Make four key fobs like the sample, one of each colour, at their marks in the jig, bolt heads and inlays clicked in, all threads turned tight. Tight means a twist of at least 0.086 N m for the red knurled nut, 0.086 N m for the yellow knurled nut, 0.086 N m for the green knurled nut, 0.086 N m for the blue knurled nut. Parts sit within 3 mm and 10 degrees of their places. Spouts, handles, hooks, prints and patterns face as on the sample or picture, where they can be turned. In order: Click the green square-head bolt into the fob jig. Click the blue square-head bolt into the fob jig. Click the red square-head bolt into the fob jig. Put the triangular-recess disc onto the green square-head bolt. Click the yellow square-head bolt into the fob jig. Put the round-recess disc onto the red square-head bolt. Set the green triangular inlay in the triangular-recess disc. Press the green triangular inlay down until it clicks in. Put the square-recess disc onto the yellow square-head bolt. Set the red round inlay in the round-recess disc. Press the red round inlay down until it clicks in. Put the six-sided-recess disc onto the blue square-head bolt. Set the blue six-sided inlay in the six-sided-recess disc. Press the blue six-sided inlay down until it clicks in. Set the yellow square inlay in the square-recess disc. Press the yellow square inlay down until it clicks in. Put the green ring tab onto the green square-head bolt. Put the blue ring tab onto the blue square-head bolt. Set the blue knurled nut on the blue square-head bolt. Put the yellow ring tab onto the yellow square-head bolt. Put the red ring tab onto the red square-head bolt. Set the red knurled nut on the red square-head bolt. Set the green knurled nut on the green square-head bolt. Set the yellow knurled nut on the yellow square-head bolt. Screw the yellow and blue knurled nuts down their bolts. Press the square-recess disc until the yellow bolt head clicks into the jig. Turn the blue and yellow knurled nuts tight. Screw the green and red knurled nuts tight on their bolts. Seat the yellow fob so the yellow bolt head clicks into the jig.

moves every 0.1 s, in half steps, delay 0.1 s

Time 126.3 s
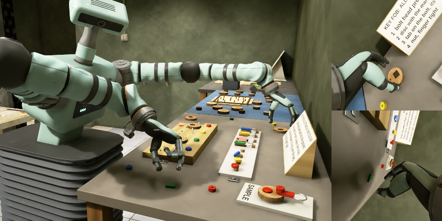C513 R500567397508567426599500511018t512518605i513561605m505536563e422509380 L608569502500600500416500554061t512497604i520424605m505424605e526528554

R496510500500472500500
R496506502500482500500
R497502504500490500500
hold
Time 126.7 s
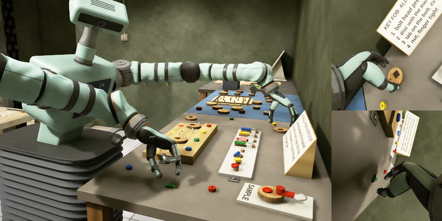C513 R500570397524567429595500532018t512518605i513561605m505536563e413511379 L608569502500600500416500554061t512497604i520424605m505424605e526528554

R498496501
hold
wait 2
R498504501
R500512500500502500500e516500501
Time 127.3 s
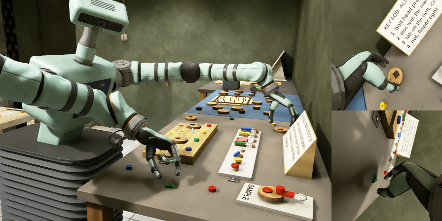C513 R500570397525567430594500533018t512518605i513561605m505536563e413511379 L608569502500600500416500554061t512497604i520424605m505424605e526528554

R501518502
R499520503
R499518503
R498512501
